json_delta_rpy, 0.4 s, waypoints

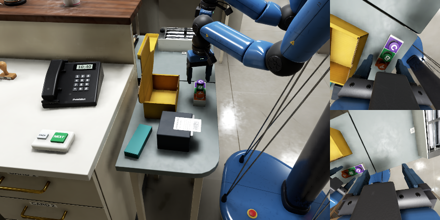R 453 -238 194, 13 -5 -99, 0 -100 5, 94. L 427 -49 90, 0 0 -100, -90 -43 0, 68. Base. Camera 315 800 657, 22 -72 -66, -96 -28 -2

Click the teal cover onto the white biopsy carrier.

{"right": {"position": {"x": 0.2, "y": 0.2, "z": 0.2}, "rotation": {"roll": -0.1, "pitch": 0.0, "yaw": 0.0}}, "left": {"position": {"x": 34.1, "y": 144.1, "z": 18.7}, "rotation": {"roll": 0.5, "pitch": 0.1, "yaw": -11.4}}, "base": {"forward": 0.2, "left": -0.1, "turn_left": 0.0}}
